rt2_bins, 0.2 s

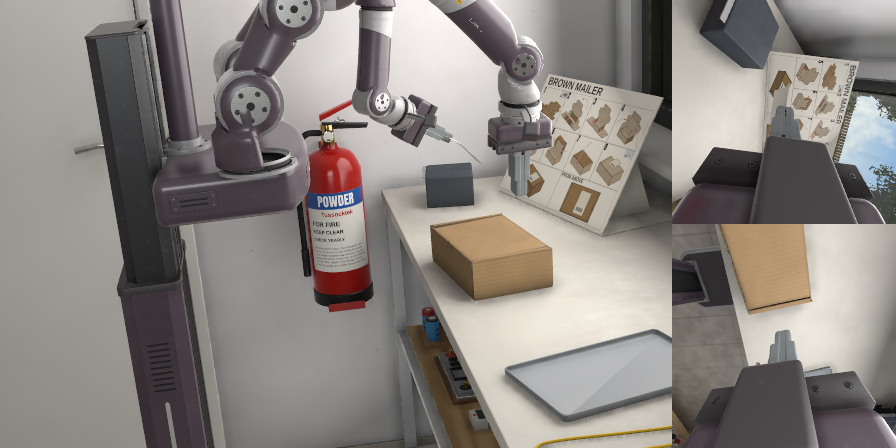R 499 -150 206, -1 14 -99, 100 9 0, 0. L 477 339 196, 74 44 -51, 54 6 84, 0. Base. Camera 56 -1713 676, 8 95 -30, 99 -11 -10

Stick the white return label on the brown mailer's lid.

0 128 128 128 128 128 128 255 136 86 131 136 148 140 255 128 128 128
